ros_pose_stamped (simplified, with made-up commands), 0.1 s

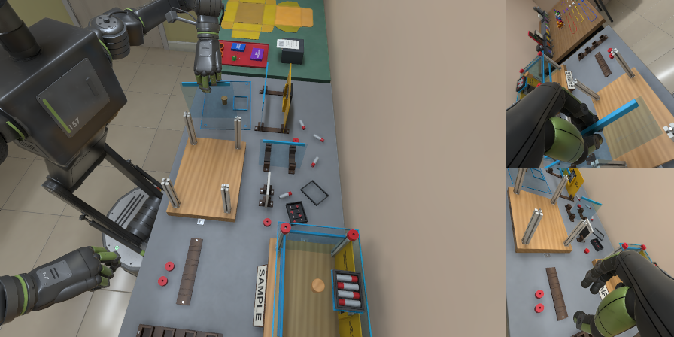R 390 -323 312, 3 8 -100, 42 90 9, 32, tips 16 23 124, 24 71 126, 6 70 125, -10 40 66, -21 39 60. L 332 243 329, 2 0 -100, -35 94 0, 0, tips 16 -36 124, 24 -49 125, 6 -49 124, -11 -43 56, -22 -42 51. Base. Camera 711 -321 892, -20 52 -83, 92 39 3
right_pose: {position: {x: 0.3901, y: -0.3226, z: 0.3123}, orientation: {x: 0.216, y: 0.975, z: 0.042, w: 0.008}}
right_gripper: {position: 0.0321}
right_thumb: {thumb_x: 0.0155, thumb_y: 0.0233, thumb_z: 0.1241}
right_index: {index_x: 0.0240, index_y: 0.0706, index_z: 0.1255}
right_middle: {middle_x: 0.0064, middle_y: 0.0701, middle_z: 0.1254}
right_ring: {ring_x: -0.0098, ring_y: 0.0402, ring_z: 0.0662}
right_little: {little_x: -0.0212, little_y: 0.0389, little_z: 0.0595}
left_pose: {position: {x: 0.3322, y: 0.2432, z: 0.3289}, orientation: {x: -0.175, y: 0.984, z: 0.000, w: 0.011}}
left_gripper: {position: 0.0000}
left_thumb: {thumb_x: 0.0156, thumb_y: -0.0359, thumb_z: 0.1236}
left_index: {index_x: 0.0242, index_y: -0.0487, index_z: 0.1251}
left_middle: {middle_x: 0.0063, middle_y: -0.0487, middle_z: 0.1240}
left_ring: {ring_x: -0.0105, ring_y: -0.0428, ring_z: 0.0561}
left_little: {little_x: -0.0220, little_y: -0.0417, little_z: 0.0507}
base: {forward: 0.0000, left: 0.0000, turn_left: 0.000}

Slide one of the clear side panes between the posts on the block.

right_pose: {position: {x: 0.3903, y: -0.3225, z: 0.3123}, orientation: {x: 0.216, y: 0.975, z: 0.042, w: 0.008}}
right_gripper: {position: 0.0322}
right_thumb: {thumb_x: 0.0159, thumb_y: 0.0227, thumb_z: 0.1245}
right_middle: {middle_x: 0.0063, middle_y: 0.0708, middle_z: 0.1250}
right_ring: {ring_x: -0.0098, ring_y: 0.0402, ring_z: 0.0656}
right_little: {little_x: -0.0209, little_y: 0.0388, little_z: 0.0596}
left_pose: {position: {x: 0.3322, y: 0.2430, z: 0.3295}, orientation: {x: -0.175, y: 0.984, z: 0.000, w: 0.011}}
left_thumb: {thumb_x: 0.0169, thumb_y: -0.0535, thumb_z: 0.1170}
left_index: {index_x: 0.0214, index_y: -0.0413, index_z: 0.1220}
left_middle: {middle_x: 0.0053, middle_y: -0.0410, middle_z: 0.1194}
left_ring: {ring_x: -0.0107, ring_y: -0.0430, ring_z: 0.0561}
left_little: {little_x: -0.0216, little_y: -0.0417, little_z: 0.0507}
